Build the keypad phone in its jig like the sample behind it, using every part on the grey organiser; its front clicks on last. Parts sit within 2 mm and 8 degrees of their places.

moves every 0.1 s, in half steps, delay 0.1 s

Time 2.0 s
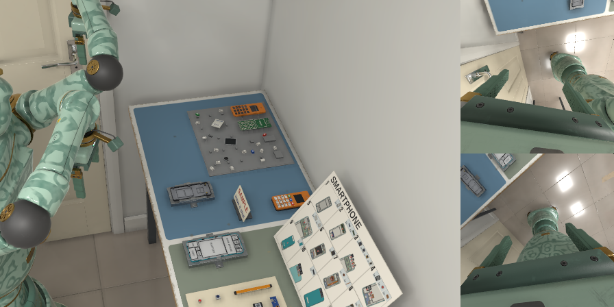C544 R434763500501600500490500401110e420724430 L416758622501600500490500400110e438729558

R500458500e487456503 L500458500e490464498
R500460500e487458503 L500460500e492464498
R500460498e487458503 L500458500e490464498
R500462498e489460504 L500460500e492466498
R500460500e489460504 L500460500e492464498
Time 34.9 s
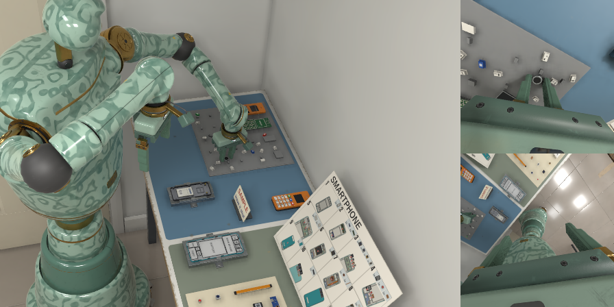C544 R475742500500600500469500405110e431703445 L524865623494600508413499450024e482781666

hold
hold
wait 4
L500492500
L498484498
L495476487498502500500
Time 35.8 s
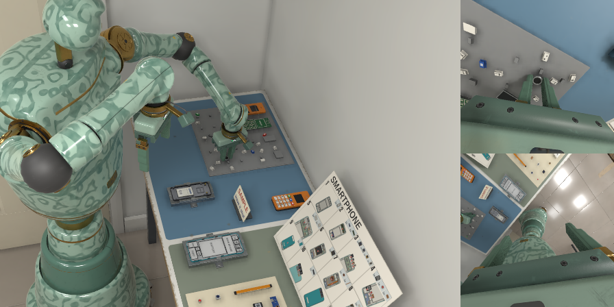C544 R475742500500600500469500405110e431703445 L524862622494600508413499450019e482780667

L488470473498504502500
L477464449495508503500
L467462429493512503500
L459472411491514502500
L456482397489516504500
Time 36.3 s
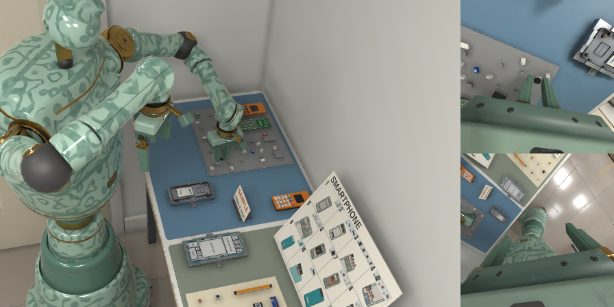C544 R475742500500600500469500405110e431703445 L516854604493600502409495460019e484780665

L452492395489518504500
L453498399489518504500
L462506415491514504500
L470512434493512503500
L481514459496508501500
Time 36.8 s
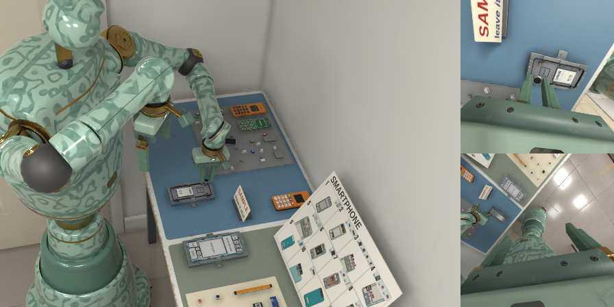C544 R475742500500600500469500405110e431703445 L506855582490599496404490473019e489789652

L488512479
L494508488498502500500
L497506495
hold
hold
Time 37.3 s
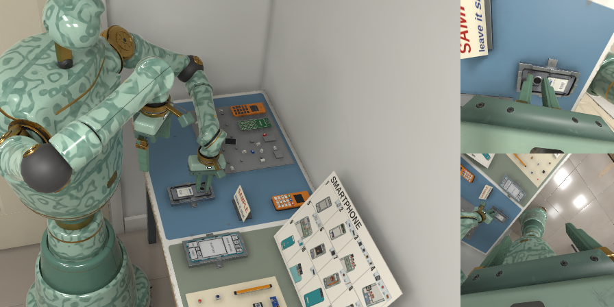C544 R475742500500600500469500405110e431703445 L504857578490599495404489475019e489791650

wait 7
L496502507
L493504515502500502500
L493508515
L495510513502502500500
L498506508
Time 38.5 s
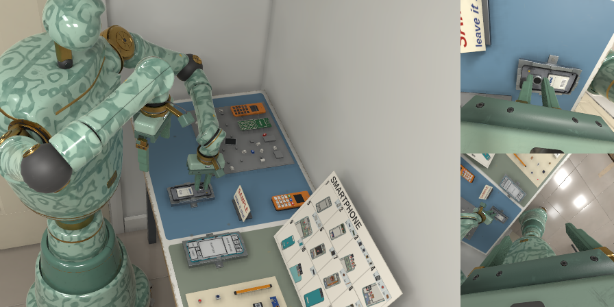C544 R475742500500600500469500405110e431703445 L503859581489599496404488475019e488791652

L499504504
L500506502
L500508500
L498508500
L498508500
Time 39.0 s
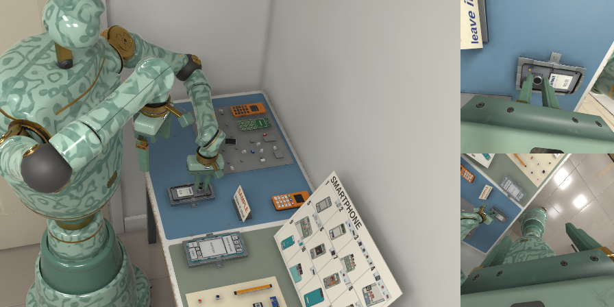C544 R475742500500600500469500405110e431703445 L503861582489599496404489476019e487792651

hold
L500502500
hold
L502500500
L504500501500500498500
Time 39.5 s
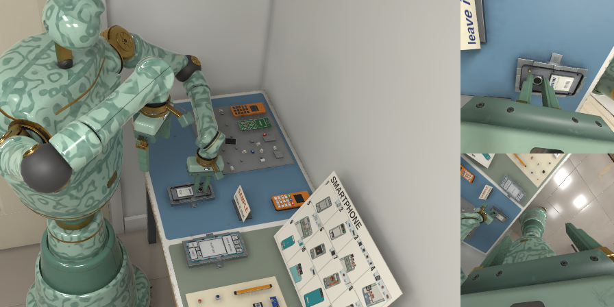C544 R475742500500600500469500405110e431703445 L503862582489599496404489476019e487792651

L504500501501498494500
L502500502502498492500
L500500502502498490500
L500500502502500492500
L499500504501500494500
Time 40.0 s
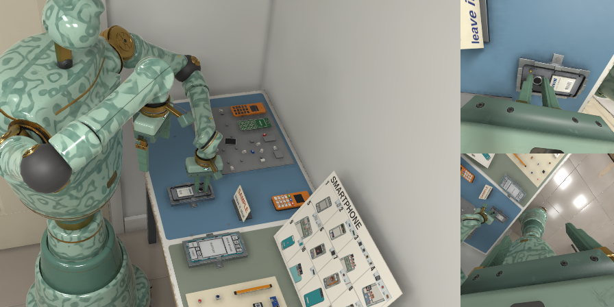C544 R475742500500600500469500405110e431703444 L503862582495600497403495474019e487792652

L499500506
hold
L499500504
L499500504502500500505
hold
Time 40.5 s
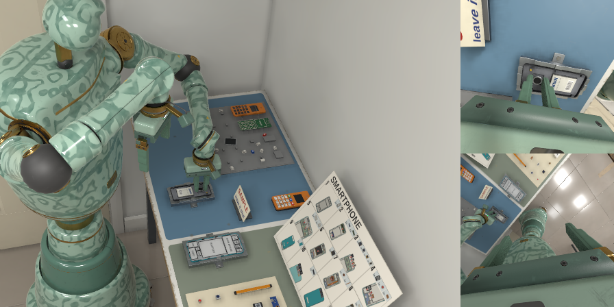C544 R475742499500600500469500405110e431703444 L503862583497600498403497474024e486792652

hold
hold
hold
hold
L500492500
L502484502500498500500
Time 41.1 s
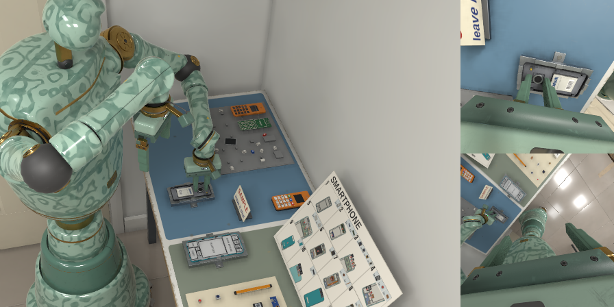C544 R475742500500600500469500405110e431703445 L503862583497600499403497474024e487792652

L507476514500492500500
L514472528500486500500
L529470554500472500500
L542474577500460500540
L551484598500450500540
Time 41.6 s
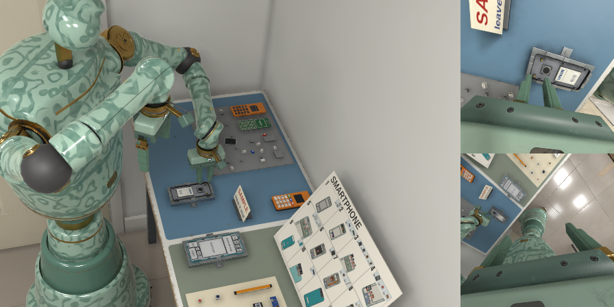C544 R475742500500600500469500405110e431703445 L508855592498600498409497459024e485784661

L559494610500442500534
L562500615502440500500
L564500615502440500500
L562500615502440498500
L561500617502440498500
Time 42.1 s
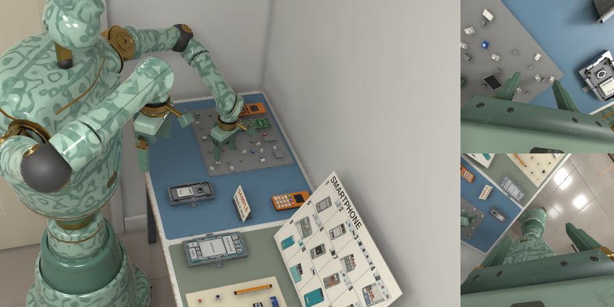C544 R475742500500600500469500405110e431703444 L525854623498600498445497416066e478773673

L561498617500440498500
L562498615500440498500
L560498612502440500500
L557500608502442500500
L549506591502452498500
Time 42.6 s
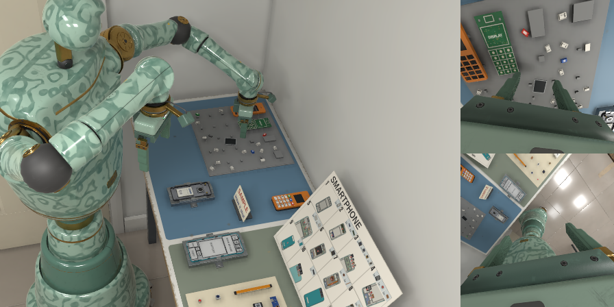C544 R475742500500600500469500405110e431703444 L544854657499600497506498400066e479772673

L539510571502464498500
L525512545502476500500
L513510524502486500500
L506508510
L503506503502498498500
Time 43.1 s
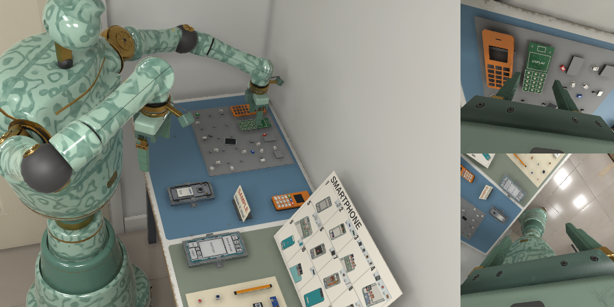C544 R475742500500600500469500405110e431703445 L550856669499600498527498404066e483776668

hold
hold
hold
hold
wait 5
L500510502500502500490
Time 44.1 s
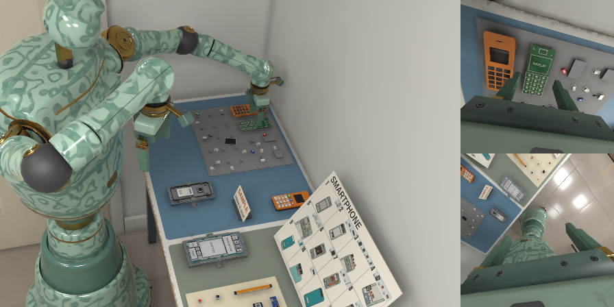C544 R475742500500600500469500405110e431703445 L551857669500600499528499404066e483776668

L498518502
L498522500498500500500
L500522500
L500518500
L498512500
